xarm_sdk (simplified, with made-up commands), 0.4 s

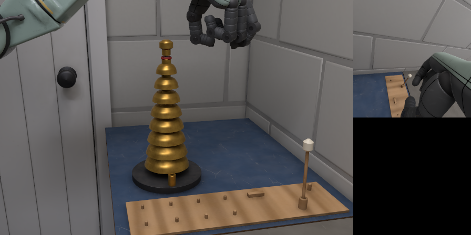R 684 -90 298, 12 14 -98, 73 -68 -1, 16, tips 22 31 128, 23 80 130, 8 53 90, -13 48 79. Base. Camera 411 -748 400, 26 91 -32, 96 -27 0
arm.set_servo_cartesian([683.6, -89.7, 297.6, -179.7, -10.8, 47.0])
arm.set_gripper_position(118)
arm.move_thumb(22.2, 31.0, 128.5)
arm.move_index(23.2, 79.6, 130.3)
arm.move_middle(8.2, 52.6, 89.5)
arm.move_ring(-13.1, 48.2, 79.3)
base.move(0.0, 0.0, 0.0)

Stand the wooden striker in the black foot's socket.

arm.set_servo_cartesian([706.7, -112.6, 279.1, -179.8, -8.8, 50.5])
arm.set_gripper_position(112)
arm.move_thumb(22.2, 32.0, 128.5)
arm.move_index(23.2, 80.6, 130.3)
arm.move_middle(8.2, 52.6, 89.3)
arm.move_ring(-13.1, 48.2, 80.3)
